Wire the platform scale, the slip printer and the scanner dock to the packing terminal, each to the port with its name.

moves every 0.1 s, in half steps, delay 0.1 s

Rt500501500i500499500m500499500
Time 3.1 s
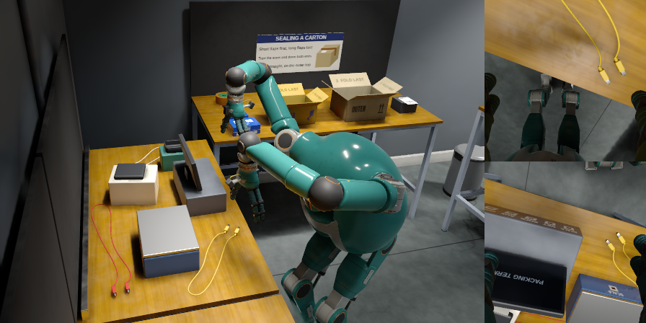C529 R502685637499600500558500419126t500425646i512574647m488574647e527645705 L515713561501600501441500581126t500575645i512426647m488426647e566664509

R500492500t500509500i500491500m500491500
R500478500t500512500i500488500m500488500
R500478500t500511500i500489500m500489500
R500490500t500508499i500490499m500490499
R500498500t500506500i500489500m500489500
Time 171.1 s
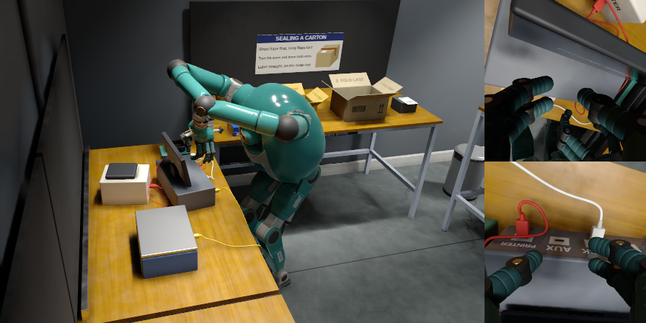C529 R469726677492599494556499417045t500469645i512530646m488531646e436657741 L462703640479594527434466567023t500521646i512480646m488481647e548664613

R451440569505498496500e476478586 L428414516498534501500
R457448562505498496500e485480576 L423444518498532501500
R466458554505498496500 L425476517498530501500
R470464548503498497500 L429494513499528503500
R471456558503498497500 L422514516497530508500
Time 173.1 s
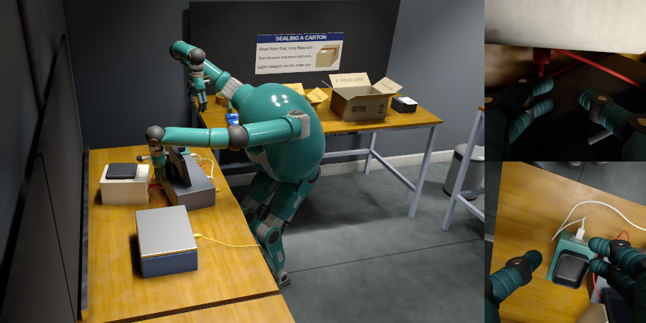C529 R458694727500600500560500420045t500469645i512530646m488531646e432649795 L429738649499593537482464591023t500521646i512481646m488481647e504686637

L545500509505502487500
L553500512505500487500
L556502513503500488500
L554502514503500488500m500502500
L544502512503500488500t500501500m500503500
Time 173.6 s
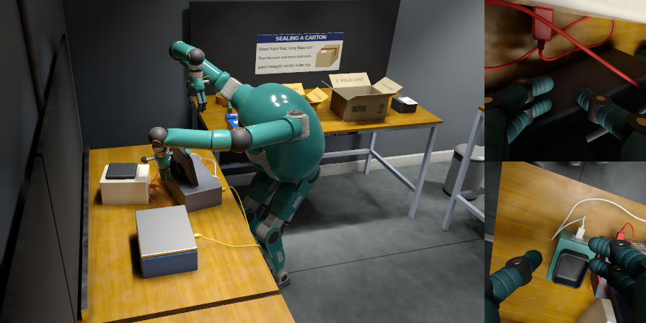C529 R458694727500600500560500420045t500469645i512530646m488531646e432649795 L436738649504592539480463591022t500519646i512481646m488479647e508686632

L533502510
hold
Lm500504499
hold
Lt500501499
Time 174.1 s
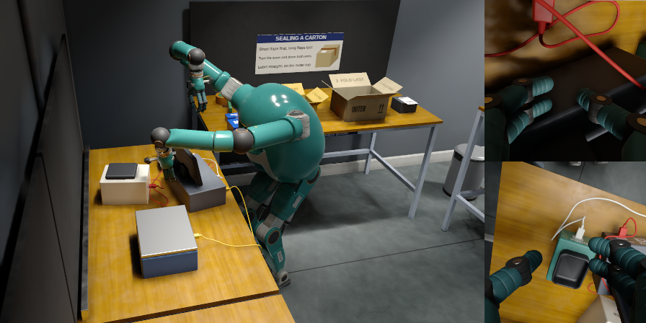C529 R458694727500600500560500420045t500469645i512530646m488531646e432649795 L439738650507592540480462590022t500520646i512481646m488479647e510686630

R505498502 Lm500505499
R508496503 L513500505502500495500
Lt500501500
hold
Lt500501501
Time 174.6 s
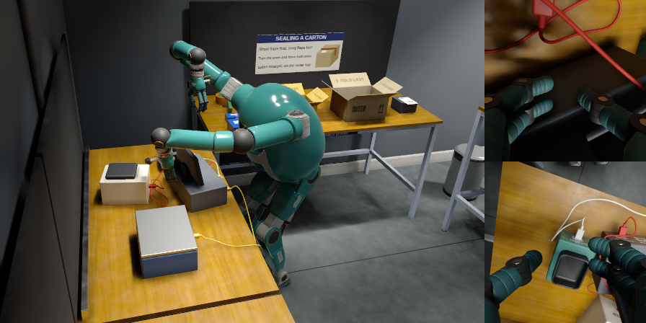C529 R459693728500600500560500420045t500469645i512530646m488531646e432649795 L440738650508591540479462590023t500521645i512481646m488480647e510686630

Lm500505499
hold
hold
hold
L487494501499500503500t500500501
L471484499496500506500
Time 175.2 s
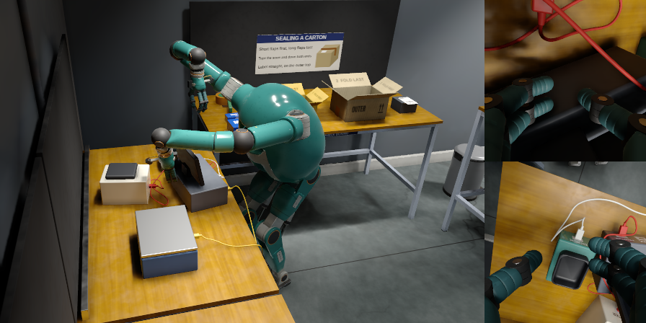C529 R459693728500600500560500420045t500469645i512530646m488531646e432649795 L440738650508591540479462590023t500521645i512481646m488481647e510687630

L469458498495500509500t500499500m500501500
L477432497496500511500m500497500
L486404497494498511500e502444510
L495384498494498511500e503432512
L503378497495498509500e511432515
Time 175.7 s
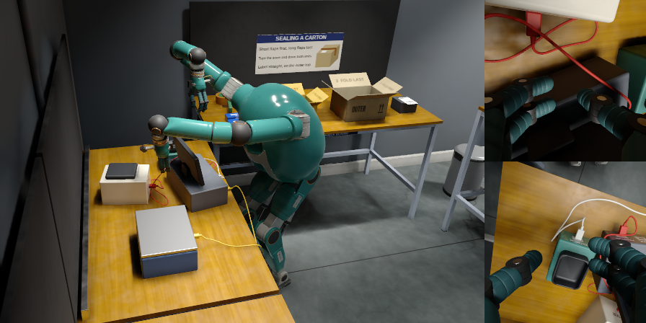C529 R459693728500600500560500420045t500469645i512530646m488531646e432649795 L434724650501593537482464592022t500520646i512481646m488482646e507678635

L515380494495498509500m500499501
L548398486492494506500
L581418476491488499500
L600434470490486498500
L605440470490486498500
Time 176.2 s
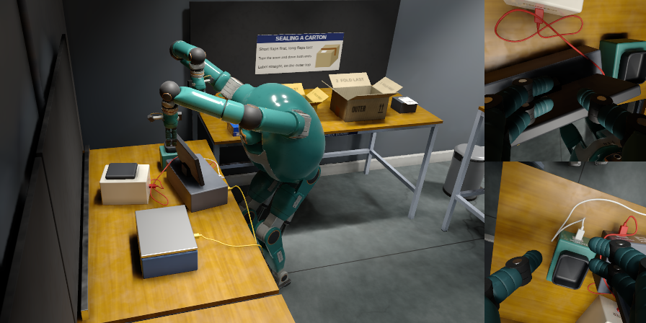C529 R459693728500600500560500420045t500469645i512530646m488531646e432649795 L444694646493595530479470593023t500520646i512481646m488481647e518662630

L608448469489484496500
L608458469489484496500
L607470469491486495500
L597482472493488494500e586490476
L575490477494492496500
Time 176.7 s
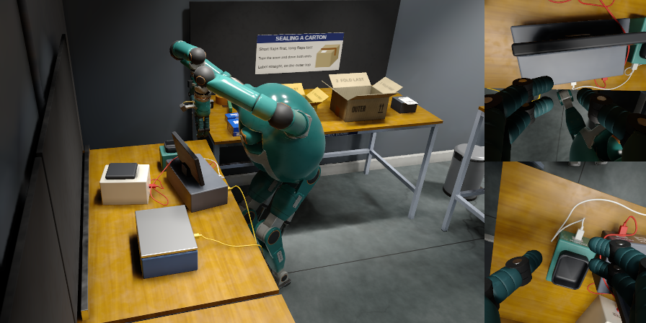C529 R459693728500600500560500420045t500469645i512530646m488531646e432649795 L474681638492598519465480591023t500520646i512481646m488481647e545655618

L554498483497494497500
L556502484497494497500
L567502480494492496500
L588506473491488495500
L608514469491486495500
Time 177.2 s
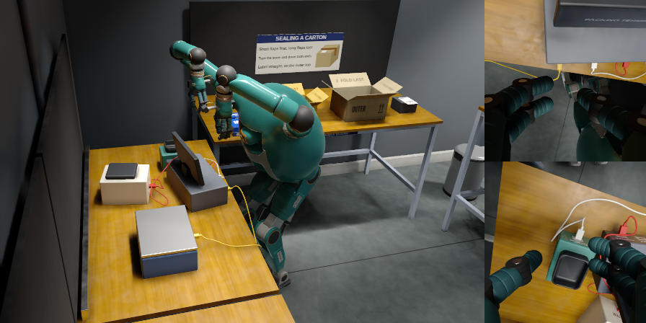C529 R459693728500600500560500420045t500469645i512530646m488531646e432649795 L493681632494599513457486589022t500520646i512481646m488481647e562655614

L614520466491486495500
L614526466491486493500
L608530469492486492500
L598528471493486494500
L566520481494490496500
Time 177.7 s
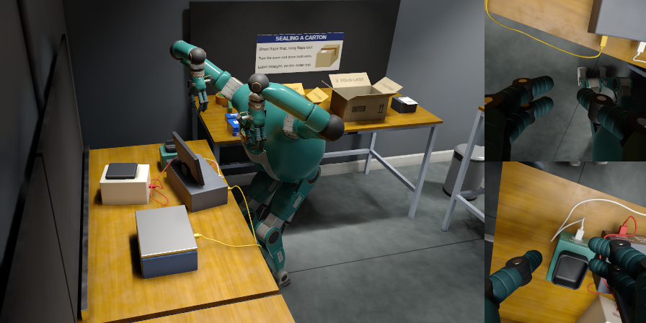C529 R459693728500600500560500420045t500469645i512530646m488531646e432649795 L524687624497600504445495583022t500520646i512481646m488481647e590663614

L533510490
L517504493498498496500
L517504493
L519506494497498499500e517502510
L514504496e513500510
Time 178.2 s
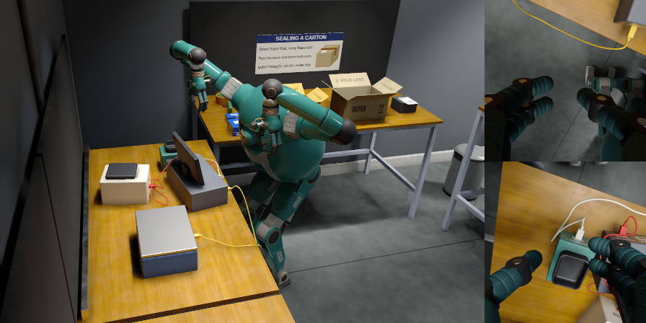C529 R459693728500600500560500420045t500469645i512530646m488531646e432649795 L535690620500600500440500580022t500520646i512481646m488481647e600667616

Le504500505
hold
hold
hold
hold
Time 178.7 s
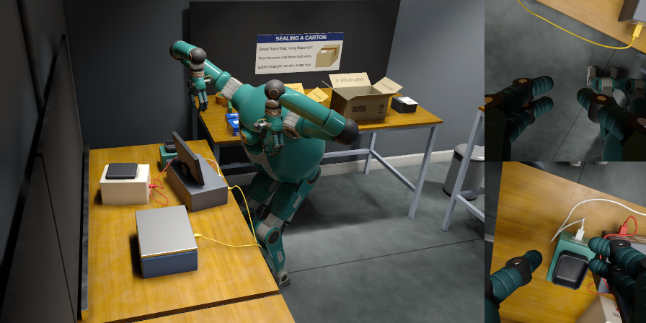C529 R459693728500600500560500420045t500469645i512530646m488531646e432649795 L537691620500600500440500580022t500520646i512481646m488481647e602667617

hold
hold
hold
hold
hold
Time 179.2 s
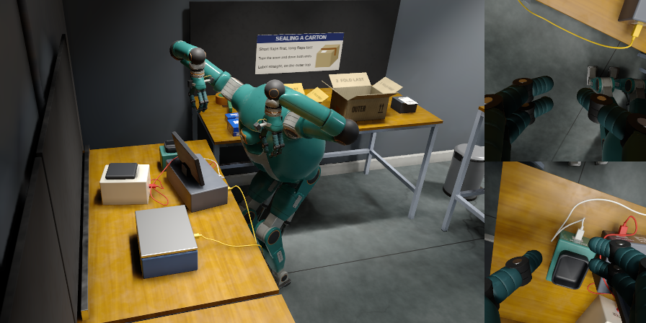C529 R459693728500600500560500420045t500469645i512530646m488531646e432649795 L537691620500600500440500580022t500520646i512481646m488481647e602667617

hold
hold
hold
hold
hold
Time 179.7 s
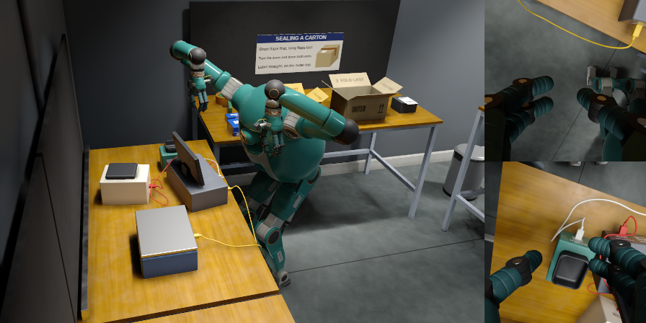C529 R459693728500600500560500420045t500469645i512530646m488531646e432649795 L537691620500600500440500580022t500520646i512481646m488481647e602667617

done
